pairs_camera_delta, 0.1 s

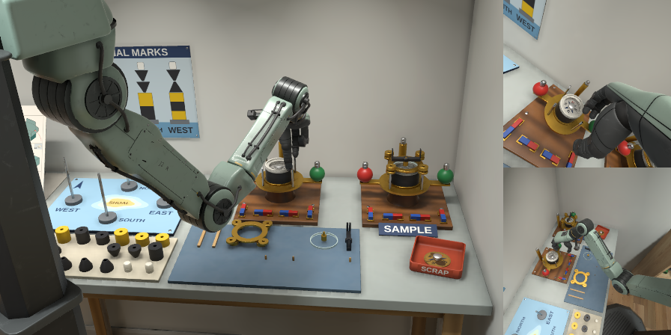R 105 -28 1575, 6 88 47, 15 -47 87, 56, tips 20 17 149, 31 92 150, 8 93 150, -13 49 79. Base. Camera 878, -6 -89 -46

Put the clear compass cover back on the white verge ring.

position x=+20 y=+27 z=-36 rotation rx=-0.4 ry=-0.1 rz=+0.2 grip=-18 thumb thumb_x=+0 thumb_y=+9 thumb_z=+0 index index_x=+0 index_y=-11 index_z=+0 middle middle_x=+0 middle_y=-11 middle_z=+0 ring ring_x=+0 ring_y=+0 ring_z=+0 | base forward=+0 left=+0 turn_left=+0.0
